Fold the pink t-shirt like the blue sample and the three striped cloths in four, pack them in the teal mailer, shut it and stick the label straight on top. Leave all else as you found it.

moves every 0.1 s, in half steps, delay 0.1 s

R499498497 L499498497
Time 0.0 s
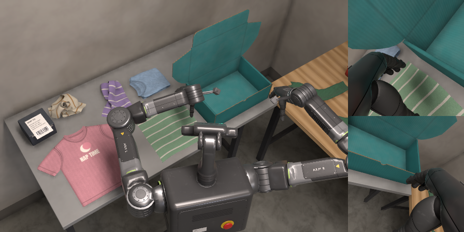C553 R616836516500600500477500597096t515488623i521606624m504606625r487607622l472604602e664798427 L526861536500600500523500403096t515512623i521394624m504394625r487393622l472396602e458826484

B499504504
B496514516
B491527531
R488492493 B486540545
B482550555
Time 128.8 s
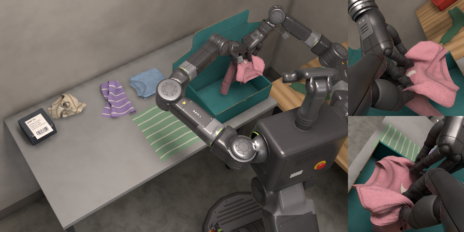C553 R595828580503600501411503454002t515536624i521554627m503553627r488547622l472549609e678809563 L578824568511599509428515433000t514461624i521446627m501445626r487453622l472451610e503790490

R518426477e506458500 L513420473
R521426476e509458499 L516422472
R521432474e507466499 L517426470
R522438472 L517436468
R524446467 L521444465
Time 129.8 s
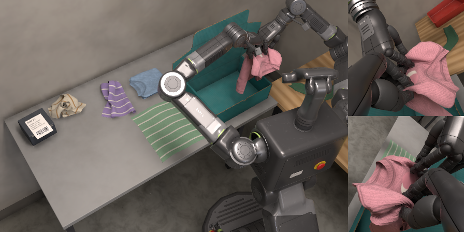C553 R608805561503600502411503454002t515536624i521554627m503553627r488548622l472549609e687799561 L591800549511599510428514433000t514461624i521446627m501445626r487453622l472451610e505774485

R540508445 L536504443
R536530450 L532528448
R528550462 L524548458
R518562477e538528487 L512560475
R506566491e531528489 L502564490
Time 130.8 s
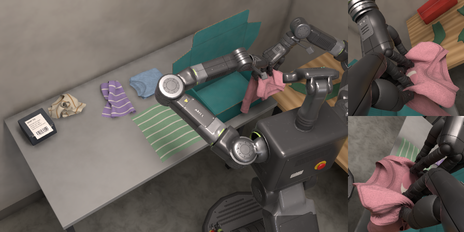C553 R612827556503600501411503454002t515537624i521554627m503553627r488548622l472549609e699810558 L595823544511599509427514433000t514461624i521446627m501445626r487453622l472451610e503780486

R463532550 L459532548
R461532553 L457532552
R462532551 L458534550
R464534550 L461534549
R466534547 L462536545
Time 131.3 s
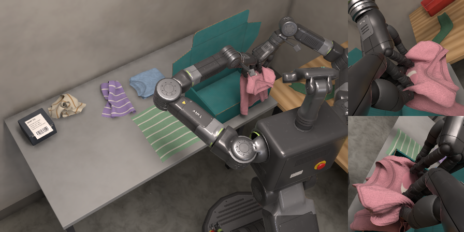C553 R603835568503600501411503454001t515537624i521554627m503553627r488547622l472549609e690814560 L586831556511599509427514433000t514461624i521447627m501445626r487453622l472451610e501789488

R468534545 L464536541e503524510
R470532542 L467534538
R474528537 L471528534
R480522527 L477522525
R487514516 L483514515
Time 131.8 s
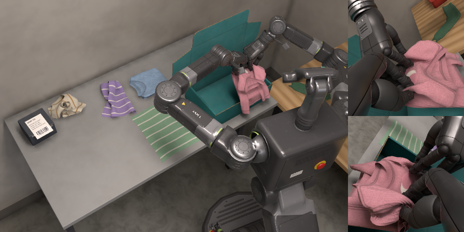C553 R596843578503600501411503454001t515537624i521554627m503553627r488547622l472549609e682817562 L579839566511599509427514433000t514461624i521447627m501445626r487453622l472451610e502795490

R492508510 L488508508
hold
hold
hold
hold
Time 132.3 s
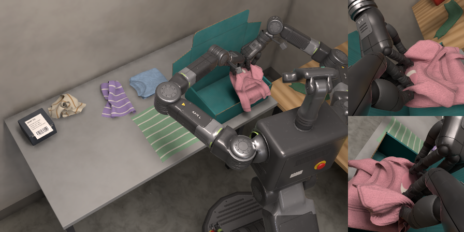C553 R595844579503600501411503454001t515537624i521554627m503553627r488547622l472549609e681817562 L578841567511599509427514433000t514461624i521447627m501445626r487453622l472451610e502796490

hold
hold
hold
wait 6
R499498502 L496498500
R498500506 L494498504
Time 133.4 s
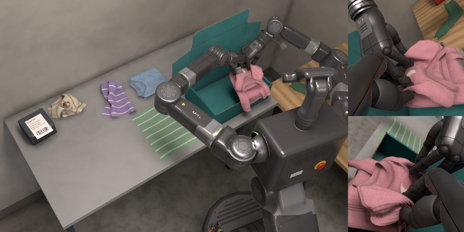C553 R595844579503600501411503455001t515537624i521554627m503553627r488547622l472549609e680817562 L578841567511599510427515433000t514461624i521447627m501445626r487453622l472451610e502796490

R493500512501502498500e490492503 L490500509499498502500
R489502517e483492504 L486502514499496502500
R484504524503504499500e479494504 L481506520
R480508527e475498503 L478510523500496500500
R480512528502506501500 L477512525500496500500
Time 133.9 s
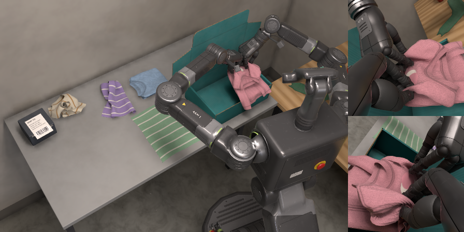C553 R591846585503600501410503456001t515537624i521554627m503553627r488547622l472549609e677816563 L575843572511599509429514431000t514461624i521447627m501445626r487453622l472451610e503798491

R480514527 L477514525502496501500
R484516524 L480518522
R485518522501502498500 L482522518
R487524521 L482526517
R488528519 L484530517
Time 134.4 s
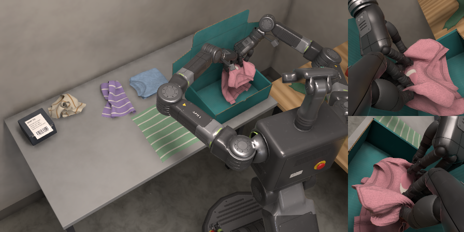C553 R588850590503600501410503458001t515537624i521554627m503553627r488547622l472549609e670817563 L571847578510599510430515430000t514461624i521447627m501445626r487453622l472451610e504802493

R490532513 L487534512e506514507
R494532510 L490536509
R496532505 L492536503
R499532502 L496536500
R500532500 L497536497
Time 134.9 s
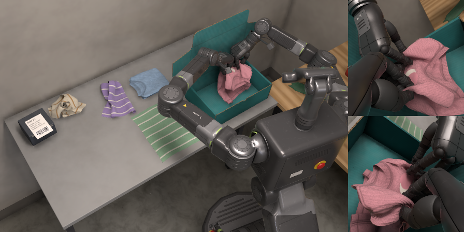C553 R586859592503600501410503458001t515537624i521554627m503553627r488547622l472549609e668820562 L569857580510599510430514430000t514461624i521447627m501445626r487453622l472451610e505806494

R502530501 L499536497
R502526501 L497532497
R500522500 L497526497
R500514500 L496516498
R501508498 L496510498
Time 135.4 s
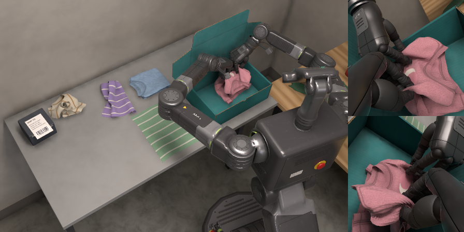C553 R586865592503600501409504458001t515537624i521554627m503553627r488547622l472549609e668824562 L569863580510599510430515430000t514461624i521447627m501445626r487453622l472451610e505810494

L499504497
hold
hold
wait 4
R500500500 L497502497
R500504500 L497504497
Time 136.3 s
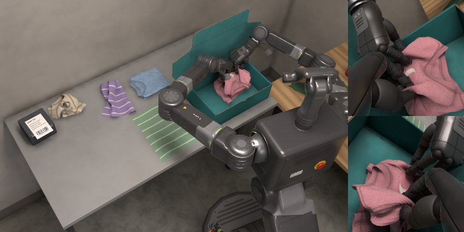C553 R586865592503600501409504458001t515537624i521554627m503553627r488547622l472549609e668824562 L569864580510599510430515430000t514461624i521447627m501445626r487453622l472451610e505811494

R501510498 L497510497
R503516499501498498500 L499516497499502502500
R503522499 L499524497
R502526501501496498500 L499528497500502500500
R502528501 L500532496500502500500e505516504
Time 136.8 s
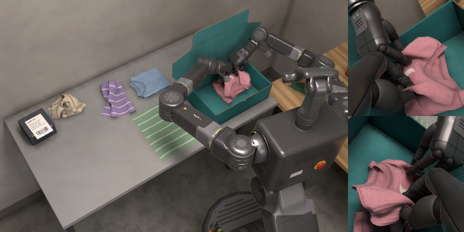C553 R586870592504600501410504456001t515537624i521554627m503553627r488547622l472549609e667826561 L569869580510599510429514431000t514461624i521447627m501445626r487453622l472451610e506813494

R500528500503496497500 L500532494500504500500e505514504
R501530498 L500532494
R502528496503498497500 L500532494499504502500
R503528497501498498500 L503534493
R504524495501496498500e499504497 L504532491500504500500
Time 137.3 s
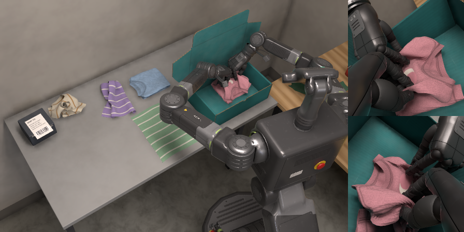C553 R587877592505600503412506453001t515537624i521554627m503553627r488547622l472549609e666829560 L570877579511599509427514434000t514461624i521447627m501446626r487453622l472451610e507817495

R504522495 L502528490
R504516495503498499500 L501520492500502500500
R503510497 L500512494
R503506499 L500510496
R503502499501500498500
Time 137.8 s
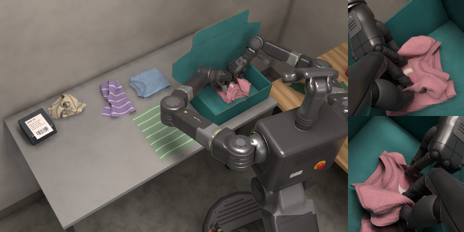C553 R587881591506600503413507452001t515537624i521554627m503553627r488547622l472549609e667830560 L571882578511599509426515435000t514461624i521446627m501446626r487453622l472451610e507821494

hold
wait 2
Rt507544474 L497498497t508457474i497529485m504514493
R500498500499500502500t504532484i498481491m502492494r499507501l498506501 Lt505469484i498518491m504507495r499493501l498494501
R502498501498500504500t501505497i500502498m501509499r499517501l498515501 L496500494500500500500t502497497i500497498m502494498r499486501l498485501
R504498502498500504500t500484501i499518499m501518499r500525500l500524500 L494500493t500518500i499482499m502483499r499478500l499478500
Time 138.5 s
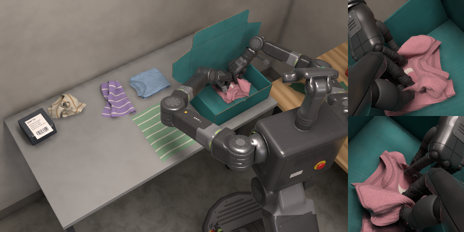C553 R588882592505600502413505452005t515538623i522558627m503558626r487558623l470559610e667830560 L570882578511599509426515435003t516461623i524443626m503442625r486443622l470441611e507821494

R503498499498500504500t500480501i499520499l501520499 L495500491503502499500t499522500i495480499m500483500r500480500l502479499
R498496495498500506500t500479501i499518498m501514499r501512499 L498498495t500521501i497482499m500481501r501487499l502488499
R494498493498500506500t500492500i500506499m501516499l501505499 L502498496503502497500t500508501i498493500m501484501r501493500l501494499
R494496493498498506500t500499500m501516500 L503496497t500501500i500499500m502486500
Ri500498501m501516501 Lt500498500m502487500
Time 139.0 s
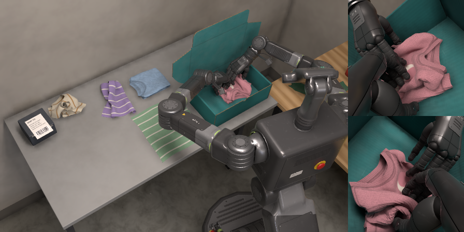C553 R589882593501600500412501453040t515518625i521576625m504571624r488575622l472576609e669832559 L568883576513598512426518435041t515482624i520425625m504428625r487426622l472424609e505823491

Rm500513501l500501500 Lm501489500
R489488489501498503500i500499500m500511500 L508492501m500490500
R490480487i500499500m500510500 L509484499
R490466487498498504500 L507470499
R491454485498496504500 L508458497m500493501
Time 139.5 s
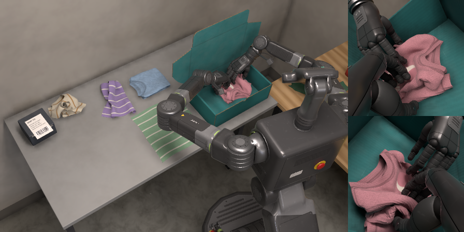C553 R590880593499600499412499453041t515519625i521574625m504576625r488575622l472577609e670831559 L568880576514598512426518435041t515480624i521426625m505424624r487425622l472423609e504821490

R494438483498498506500 L506444491497500501500m499493501
R500428478497500507500m501507501 L504432484497498501500m499494501e488452497
R504420474495508511500 L502424475499492502500m499495501
R512418470495516513500m501504501e553480502 L498420467499486502500m499498500
R517422468495524511500m501501500 L494424457497480501500m499500500
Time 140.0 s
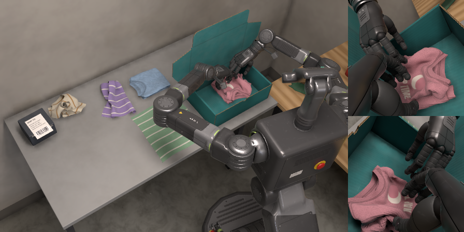C553 R591864588492600496410491458044t515519625i521574625m504582626r488575622l472577609e678828560 L568865572513598513429519432043t515480624i521426625m504419626r487425622l472423609e499810487

R524432469498528510500m500496500 L492432451497478501500m500504500
R527444466497530507500m500493500 L486442449497476501500m500506500
R532452463498528506500m499494500 L481452447497476501500
R540460460498528506500m499496500 L471458443500476500500
R549464459498530504500 L466462436500474500500
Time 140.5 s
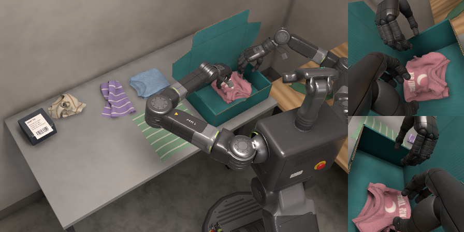C553 R599850579484599498403484484040t515519625i521574625m504575626r488575622l472577609e695825557 L563850558509598515446518418040t515480624i521426625m504425626r487425622l472423609e492800476

R555468460498530504500 L460468434500474500500m500501500
R557472461499530502500 L460474434498472499500e475484429
R552482463499526502500 L461482441498476499500
R543488470499522502500 L468488452500480500500
R530494480500514500500 L477494467500486500500
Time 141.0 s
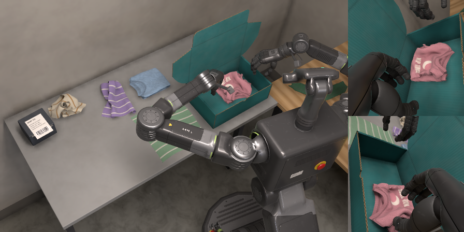C553 R611846571482598501402482506040t515519625i521574625m504574626r488575622l472577609e713821548 L553846545507598517464518409040t515480624i521426625m504426626r487425622l472423609e486798459

R521496487500508500500 L485496479500490500500
R509498493500504500500 L494498489
hold
hold
hold
hold
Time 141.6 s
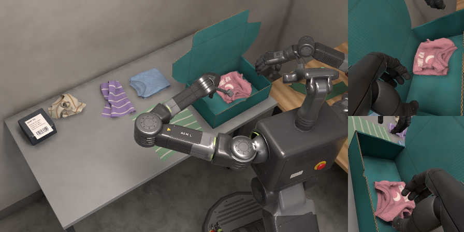C553 R612846570483598502402482509040t515519625i521574625m504574626r488575622l472577609e716820546 L552845543506598517467518407040t515480624i521426625m504426625r487425622l472423609e485798456

hold
L498500499
hold
hold
L499498497
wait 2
Lt504498501i500496501m500499500
Lt529484498i501481499m500488502r500495500
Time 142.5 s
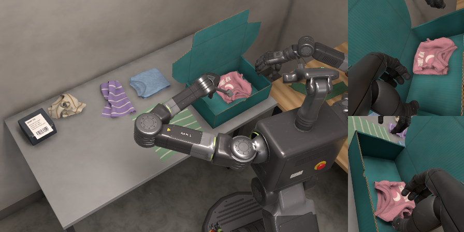C553 R612846570483598502402482509040t515519625i521574625m504574626r488575622l472577609e716820546 L552846543506598517467518407040t516480624i521425625m504426626r487425622l472423609e485798456

Lt548463486i503458492m500469502r499477501l498491499
Lt546445468i505442475m500437487r497455494l493477493
Lt519438457i504457477m501438477r496444480l491467486
Lt493451463i502480485m501464482r497457477l492469482
Lt486472478i501491491m501488491l496482488
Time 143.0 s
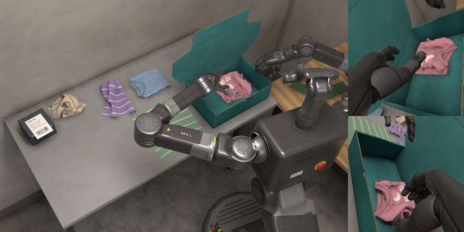C553 R612846570483598502402482509040t515519625i521574625m504574626r488575622l472577609e716820546 L552846543506598517467518407035t568408582i526362603m504354609r483364606l463389596e485798456

Lt491489492i501494494m500493493r499491491l498490491
Lt495496498l498494494
L502498501500502500500t496498501l499495495
L505500504500504500500
L512504513500510500500
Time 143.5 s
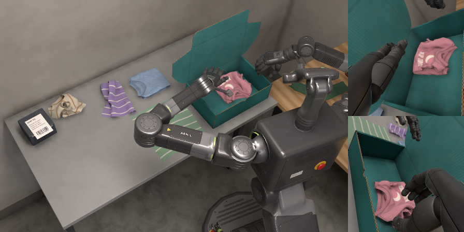C553 R612846570483598502402482509040t515519625i521574625m504574626r488575622l472577609e716820546 L552846543506598517465518408030t556396575i527357597m504347602r482355597l460377585e485798456

L518510525500514500500t499500500
L524516536502522501500
L531522545503526499500
L535528551503530499500t499499500
L538534554503530499500t499499500
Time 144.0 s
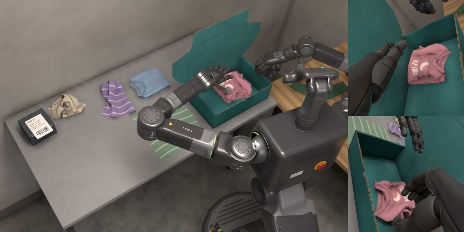C553 R612846570483598502402482509040t515519625i521574625m504574626r488575622l472577609e716820546 L559851554510598516447519417030t555396575i527357597m504347602r482355597l460377585e488800467

L537536556503530499500t501500500
L536538554503528497500e527522561
L535540553503526497500t499499500
L533542550503524499500t499500500
L532542548502520501500
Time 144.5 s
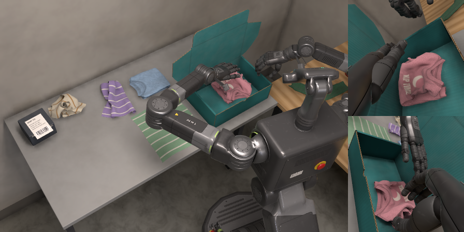C553 R612846570483598502402482509040t515519625i521574625m504574626r488575622l472577609e716820546 L568860566515598514431520430030t556396575i527357597m504347602r482355597l460377585e496806482

L530544547502518501500t497499500
L530550547501516498500t498499500
L530556547501516498500t498499500
L528558544502514501500t502500500
L524558538502512501500
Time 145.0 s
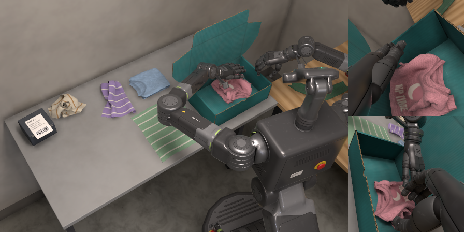C553 R612846570483598502402482509040t515519625i521574625m504574626r488575622l472577609e716820546 L576875579517598512421521442030t556396575i527357597m504347602r482355597l460377585e507819494

L519554527502508501500t499499500e540538529
L513550516t495498500
L510544508t497499500
L507540505t502501500
L505536504
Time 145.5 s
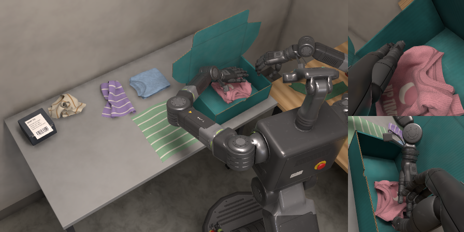C553 R613846570482598502402482509040t515519625i521574625m504574626r488575622l472577609e717820546 L579887583517598512420521444029t554396574i527357597m504347602r482355597l460377585e514827499

L504532502
L502528501
L500522500
L500514500
L501508498
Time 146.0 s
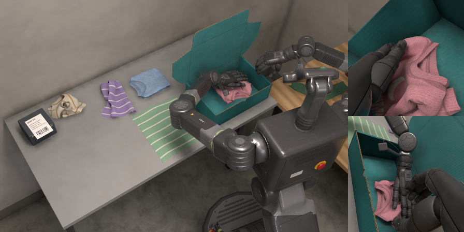C553 R613846570482598502402482509040t515519625i521574625m504574626r488575622l472577609e716820546 L580893583517598512420521444030t555396574i527356597m504347602r482355597l460377585e517832499

hold
hold
hold
L499500497
L499504497
L497508497
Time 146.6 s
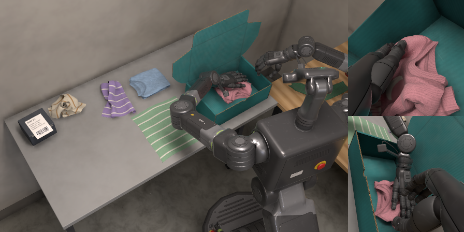C553 R613846570482598502402482509040t515519625i521574625m504574626r488575622l472577609e716820546 L580894583517598512420521444030t555396574i527356597m504347602r482355597l460377585e517833499

L497510497
L497510497
L499508497
hold
hold
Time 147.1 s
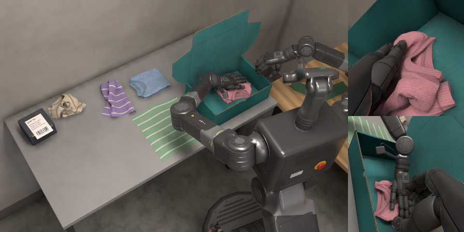C553 R613846570482598502402482509040t515519625i521574625m504574626r488575622l472577609e716820546 L580896583517598512420521444030t555396574i527356597m504347602r482355597l460377585e518834499

hold
L499492497l499501500
L500484496e494484504
L498468495499500502500
L496454494
L492440493497500503500
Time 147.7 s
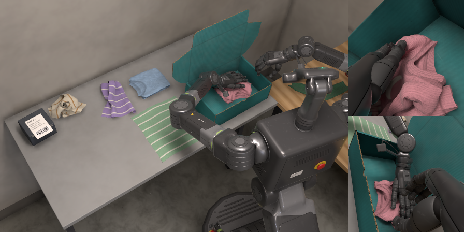C553 R613846570482598502402482509040t515519625i521574625m504574626r488575622l472577609e716820546 L580891583516598512420520444030t555396574i527356597m504347602r482355597l460378585e516830499

L487436488496500505500l501499500
L483436484495500507500
L479440478494500509500e476446495
L473444472492500510500e476444490
L467448465491500511500e474444485
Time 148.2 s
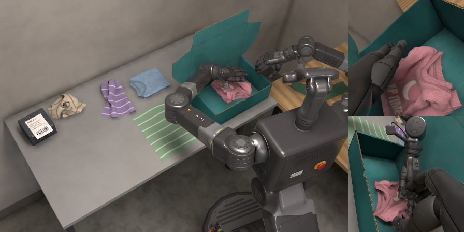C553 R613846570482598502402482509040t515519625i521574625m504574626r488575622l472577609e716820546 L574876578509599507419511443030t556396574i527356597m504347602r482355597l460377585e510818498

L457452457490500513500
L451458450488500514500
L445460445486500518500
L444468442486500518500
L448478447487500516500
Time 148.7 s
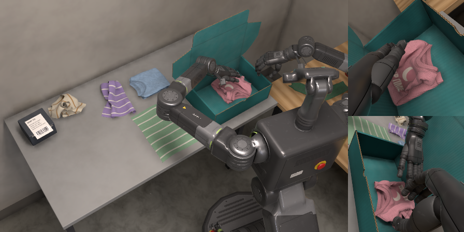C553 R612846570482598502402482509040t515519625i521574625m504574626r488575622l472577609e717820546 L562867567497600498418496442030t556396574i527356597m504347602r482355597l461377585e502806491

L456486454488500513500e480470475
L468490467492500510500
L480492479495500507500
L489496489
L496498494
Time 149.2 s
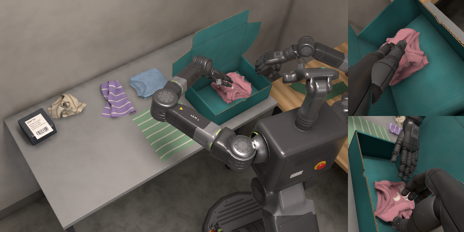C553 R612846570482598502402482509040t515519625i521574625m504574626r488575622l472577609e716820546 L555865560489599492419487443030t556396574i527356597m504347602r482355597l461377585e499802486

hold
hold
L500482496503500497500
L499462491507500492500
L495436487513498484500
L492422484515496478500
